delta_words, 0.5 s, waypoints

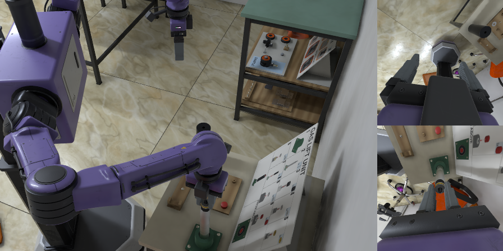R 38 872 547, 0 100 0, 92 0 -38, 23. L -40 755 1071, 0 100 0, 6 0 -100, 94. Base. Camera 1106, -1 73 69, 100 1 0

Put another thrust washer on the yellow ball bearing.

R down 1 tipaway 0 open 17 L right 0 B500500500
